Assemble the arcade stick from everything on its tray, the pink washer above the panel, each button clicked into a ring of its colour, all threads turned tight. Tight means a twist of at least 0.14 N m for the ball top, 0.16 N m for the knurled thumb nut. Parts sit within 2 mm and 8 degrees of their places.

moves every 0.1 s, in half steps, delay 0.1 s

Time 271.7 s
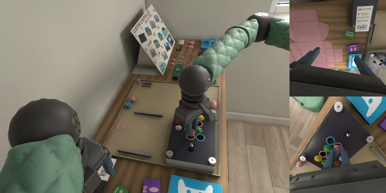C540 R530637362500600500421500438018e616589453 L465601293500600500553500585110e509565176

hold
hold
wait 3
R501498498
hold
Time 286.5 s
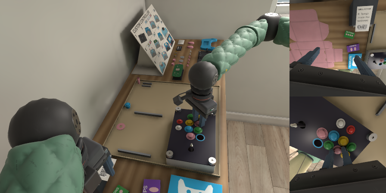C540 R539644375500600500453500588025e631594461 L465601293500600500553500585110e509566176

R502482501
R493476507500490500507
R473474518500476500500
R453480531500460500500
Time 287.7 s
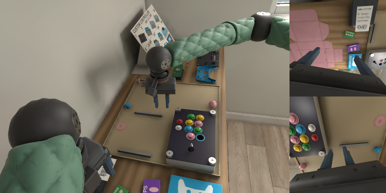C540 R504638397500600500400500508032e618589454 L465601293500600500553500585110e509566176

R421504548502432501500
R421506548502434501500
R421510548500434500500
R424512548500434500500
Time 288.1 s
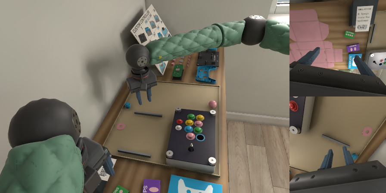C540 R486639407500600500409500459032e609589447 L465601293500600500553500585110e509566176

R423514549501432503500
R432516543501440503500
R446518533502452501500
R467518521502468501500
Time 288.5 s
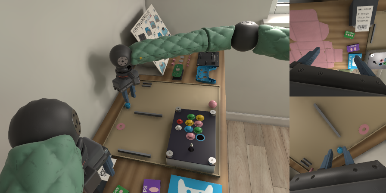C540 R470643417501600499438500422032e597590438 L465601293500600500553500585110e509566176

R485516512501484503500
R497512505
R501506503502498501500
hold
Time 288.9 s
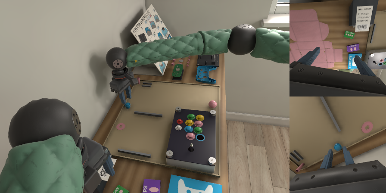C540 R466647419500600500447500415032e594591434 L465601293500600500553500585110e509566176

R501498498
hold
hold
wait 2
R503506502
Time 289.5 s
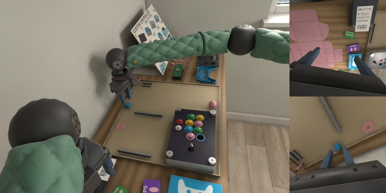C540 R466647419500600500447500415032e593591433 L465601293500600500553500585110e509566176

R503514502
R502518501
R502516501
R503510499
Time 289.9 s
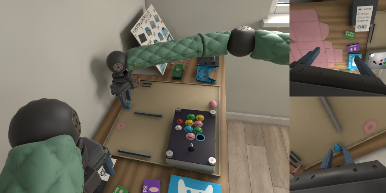C540 R466651420500600500447500415032e593593433 L465601293500600500553500585110e509566176

R504504501
R504502501
hold
R503498499500500500468
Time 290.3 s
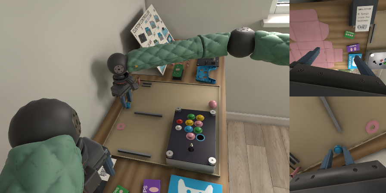C540 R466653420500600500447500415032e593594433 L465601293500600500553500585110e509566176

hold
hold
hold
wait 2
R506486499
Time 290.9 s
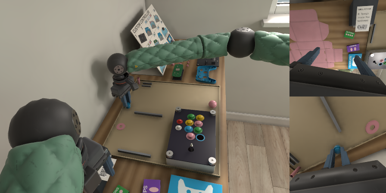C540 R466653420500600500447500415018e593594433 L465601293500600500553500585110e509566176

R509476494
R524470482500504500500
R541470468500506500500
R558468455499508502500
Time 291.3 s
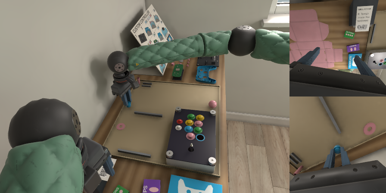C540 R468649418500600501446501416018e595593435 L465601293500600500553500585110e509566176

R569468445497508501500
R579468438498510499500
R582470433499512497500
R582474433498512499500
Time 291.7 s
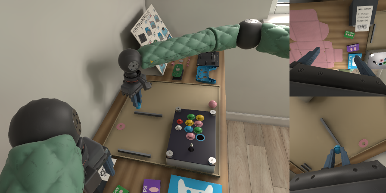C540 R482643406499600500441500419018e604590444 L465601293500600500553500585110e509566176

R581476434498510499500
R585478432498510499500
R583480431498512499500e520496514
R585484432498512499500 Le493502510
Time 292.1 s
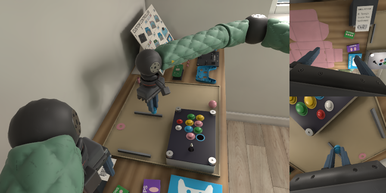C540 R500638391499600500434500425018e612589450 L465601293500600500553500585110e509566176

R585486432498512499500
R585494432499512497500e512506508
R581488431498510499500e507496505
R582494433498510499500
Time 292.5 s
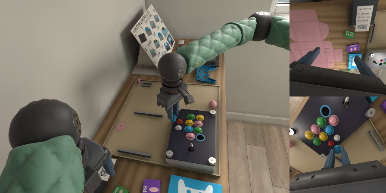C540 R518635377500600500428500431018e618588454 L465601293500600500553500585110e509566176

R575498440498510499500
R564498449500508500500
R551504460500508500500
R532508474
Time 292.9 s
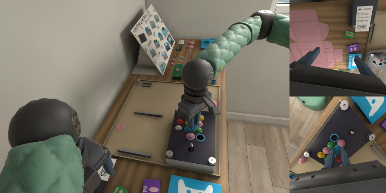C540 R533635363499600500423500436018e620588455 L465601293500600500553500585110e508567176

R519512486
R509510494
R504504498
hold
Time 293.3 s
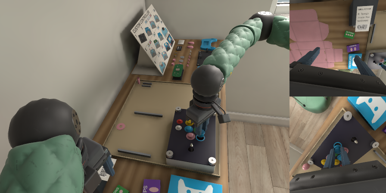C540 R538637360500600500422500438018e620590455 L465601293500600500553500585110e508567176

hold
R504498501
hold
hold
hold
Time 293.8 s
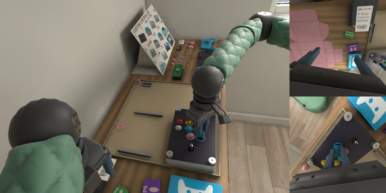C540 R538638359500600500422500438018e620590455 L465601293500600500553500585110e508567176

R502502501
R502506501
R503508499
R503506499
R502506501
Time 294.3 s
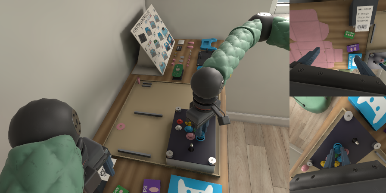C540 R538639359500600500422500438018e620591455 L465601293500600500553500585110e508567176

R502504501
R503504499
R503504499
R503504499
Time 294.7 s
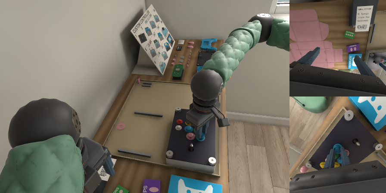C540 R538641359500600500422500438018e620592455 L465601293500600500553500585110e508567176

hold
hold
R503498499
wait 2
R503504499
R503512499
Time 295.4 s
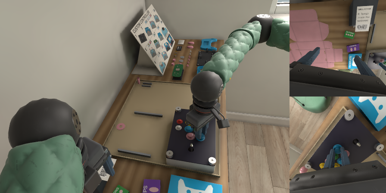C540 R538642359500600500422500438018e620592455 L465601293500600500553500585110e508567176

R503516499
R503518499
R504518501
R504524501
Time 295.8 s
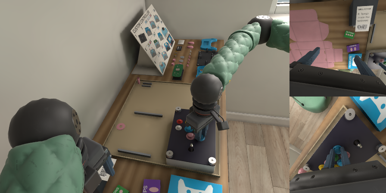C540 R538644359499600500422500438018e620594455 L465601293500600500553500585110e508567176

R503528499
hold
R503520499
R503510499
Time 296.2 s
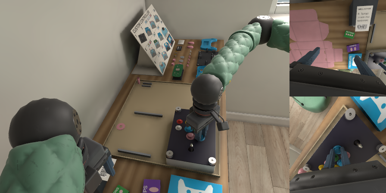C540 R538644359499600500422500438018e620594455 L465601293500600500553500585110e508567176

R504502501
R504496501
R503494499
hold
